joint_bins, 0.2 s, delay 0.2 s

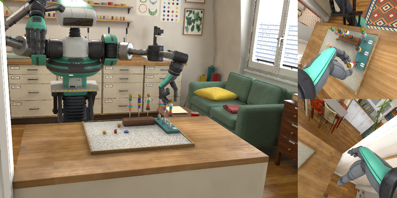R joints 110 41 -69 87 -107 95 -137, 575 -176 424, 0 0 -100, 100 0 0, 96, tips 15 -12 123, 21 106 124, 4 106 125, -13 107 122, -28 104 102. L joints 97 54 -88 58 104 -102 -119, 541 430 181, 19 28 -94, 54 77 34, 24, tips 15 -27 124, 24 -66 125, 7 -66 125, -10 -41 61, -22 -40 55. Torso joints 292. Base. Camera 1923 -144 563, -92 30 -25, 30 95 5

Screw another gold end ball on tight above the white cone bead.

128 128 128 128 128 128 128 255 128 128 128 128 128 128 128 128 128 128 128 128 128 128 128 127 139 130 142 124 151 211 64 128 128 128 128 128 128 128 128 128 128 128 129 128 128 129 128 128 128 128
